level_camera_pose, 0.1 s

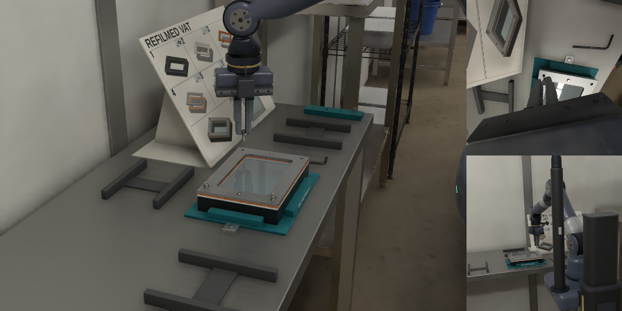R 16 426 1106, 0 100 0, 99 0 11, 8. Base. Camera 1382, 0 40 91, 100 1 0
R504607527500600500599500511008 B500500500

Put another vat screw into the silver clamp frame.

R503608526499600500599500511000
